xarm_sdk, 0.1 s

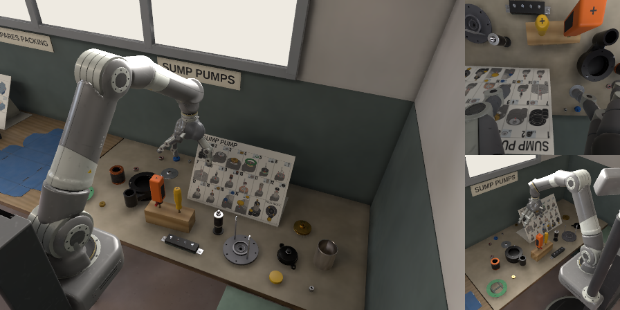R 619 -64 254, 0 0 -100, 0 100 0, 122, tips 0 -76 176, 30 125 157, 0 70 178, -30 125 157. Base. Camera -296 -571 1029, 76 28 -59, 37 -93 4
arm.set_servo_cartesian([618.8, -64.0, 253.6, -179.9, -0.2, 179.9])
arm.set_gripper_position(683)
arm.move_thumb(0.0, -76.1, 176.2)
arm.move_index(30.3, 124.5, 156.8)
arm.move_middle(0.0, 69.6, 178.1)
arm.move_ring(-30.3, 124.5, 156.8)
base.move(0.0, 0.0, 0.0)

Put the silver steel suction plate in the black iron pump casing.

arm.set_servo_cartesian([634.7, -24.5, 224.8, -179.9, -0.1, 179.4])
arm.set_gripper_position(587)
arm.move_thumb(0.0, -69.0, 176.2)
arm.move_index(30.3, 124.3, 157.2)
arm.move_middle(0.0, 57.5, 178.1)
arm.move_ring(-30.3, 124.3, 157.2)
